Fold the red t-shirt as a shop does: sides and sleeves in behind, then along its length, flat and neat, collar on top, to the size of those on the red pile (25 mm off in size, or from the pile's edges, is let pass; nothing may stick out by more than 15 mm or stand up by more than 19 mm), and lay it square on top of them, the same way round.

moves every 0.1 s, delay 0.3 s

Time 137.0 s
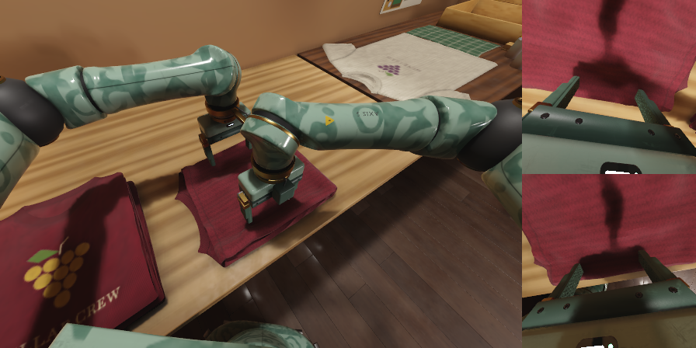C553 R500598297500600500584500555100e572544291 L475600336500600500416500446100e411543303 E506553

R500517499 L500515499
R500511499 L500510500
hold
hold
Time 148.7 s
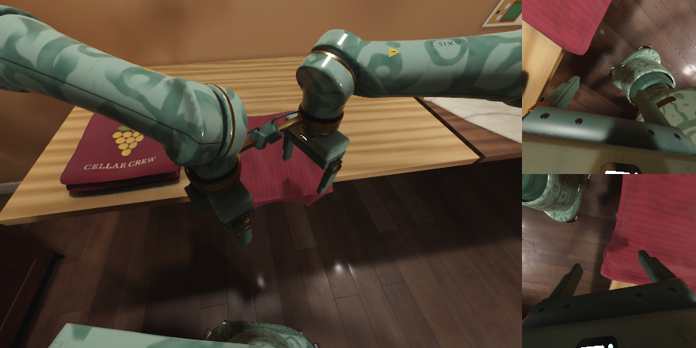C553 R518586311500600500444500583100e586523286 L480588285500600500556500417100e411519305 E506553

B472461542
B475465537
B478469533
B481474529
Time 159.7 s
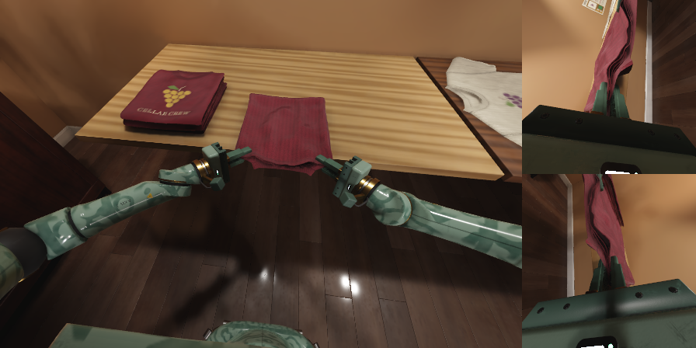C553 R535604339436512576502402518008e618569249 L487606345581512557498598483009e388586268 E506553

R501475502487500502500 L500474501488500502500
R501471503485500502500 L501471502486501502500
R501468504485501502500 L500468504485501503500
R501466505485501502500 L501466504484501503500
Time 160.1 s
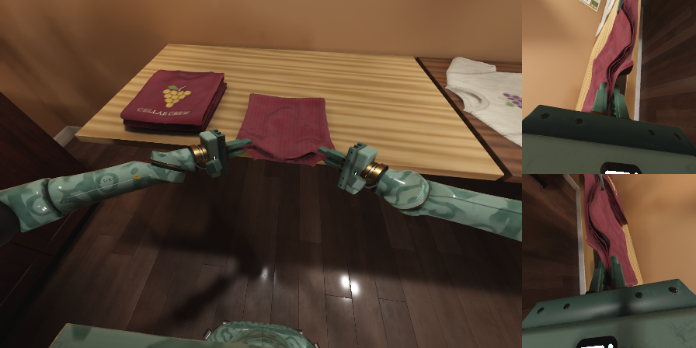C553 R535596339436522573504406533008e620558252 L487598346581522555496594467009e383572277 E506553

R502466506485500501500 L500465505485500503500
R501466506486500501500 L501467504486500502500
R501466506486500501500 L501468504486500502500
R501468505487500501500 L500468505487500503500
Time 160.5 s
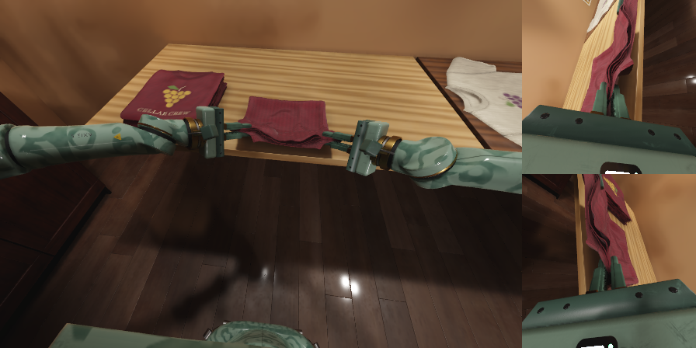C553 R535584340435535567507415552008e620536258 L487585347580536548493585448008e383547286 E506553

R501468504488500501500 L497466506488499503500e543416493
R501471504488500502500 L497469504489499503500e528449490
R500472504489500501500 L498473502489500503500e514473491
R500471503488500501500 L499473502488500502500e511481493
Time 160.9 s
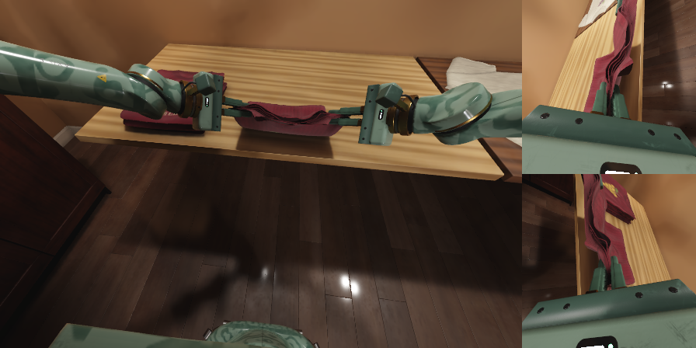C553 R536570342434547559509427568008e614513260 L488572349580546539492573432008e394512290 E506553

R500466501487500501500e483473496 L500468501486500502500e511481492
R500463499487500502500e488480495 L500465498486500503500e511480491
R500464497489501501500e492485494 L499464496488500502500e510481490
R499463494490500501500e495488493 L499463494489500501500e507483489
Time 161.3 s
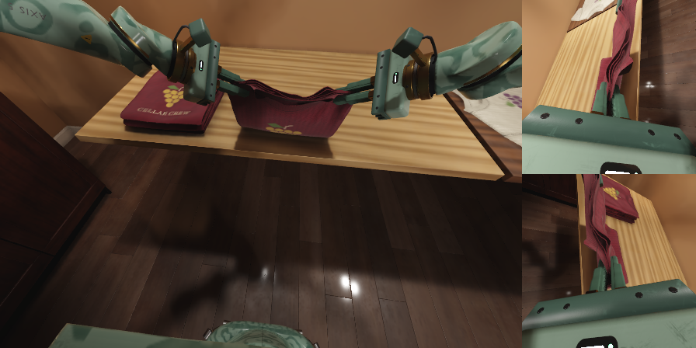C553 R536558344433555550510440579008e607499259 L488560351578554531490561421008e402496286 E506553

R498463491490500501500e497491493 L499463491490500501500e504487490
R498465490490500502500e498493494 L499465489490500502500e501491491
R499468489490500502500e500496496 L499468488490500502500e499494493
R498471487492500501500e502498495 L498472486491500501500e496496493
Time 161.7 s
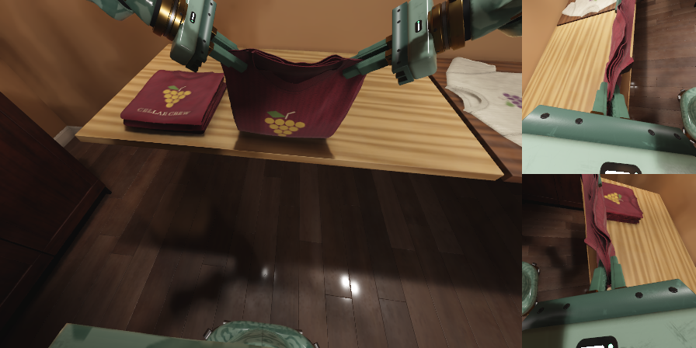C553 R536543343432561540511455588008e603492257 L487545350577561521488545412008e406488282 E506553

R498475485494500501500e504498493 L498475484494500500500e493496492
R497477481495500501500e506499491 L498477480495500500500e490497491
R497478477496499501500e509501490 L497478477496500501500e487499490
R496480474496499501500e512504489 L496481474496500501500e484501490
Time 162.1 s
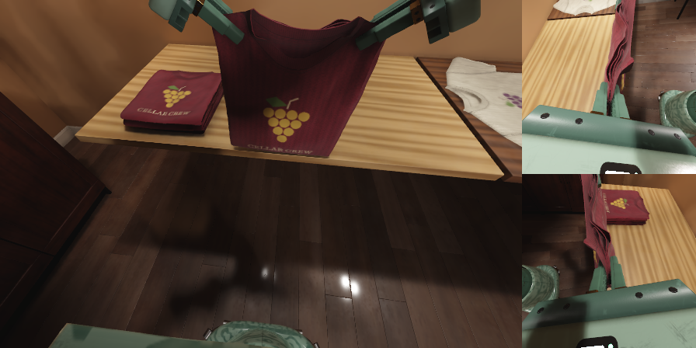C553 R535530338431565532513467594008e602489254 L487532345575565512487532406008e406485278 E506553

R496482472496500500500e512505489 L496482472496500500500e483502489
R496485471495500500500e513507489 L496485471495500500500e483504490
R496488470495500501500e513509490 L496488469495500501500e482506492
R495490468496500501500e514510490 L497490468496501501500e481508492
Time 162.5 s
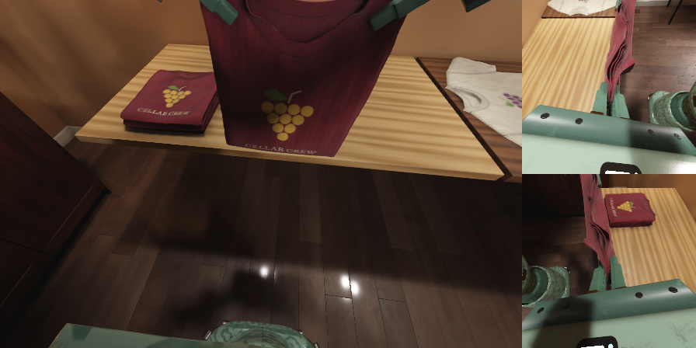C553 R534521329430566527513474596008e606490250 L485523336574566508487526404008e400484274 E506553

R495491466e515511489 L496492466497501500500e480509491
R495492463498499500500e515513488 L495494463498500500500e479511489
R495494461498499501500e515514488 L495494461498500500500e478512489
R495495460498499501500e514515489 L495495460e479514490
